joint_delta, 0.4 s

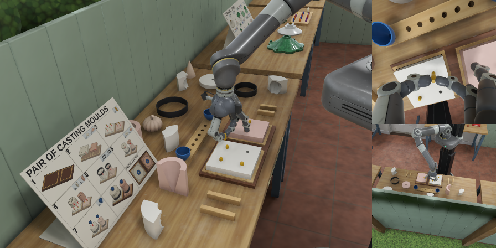R joints 26 81 57 111 -111 66 145, 497 182 908, 0 1 -100, 18 -98 -1, 7, tips 0 -18 157, 30 95 176, 0 13 159, -30 95 176. Torso joints 979. Base. Camera -278 832 1619, 71 -45 -54, -57 -82 -7

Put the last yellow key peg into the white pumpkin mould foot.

R573538515591398555765493t500505498i500499500m500493497r500499500 B500500500
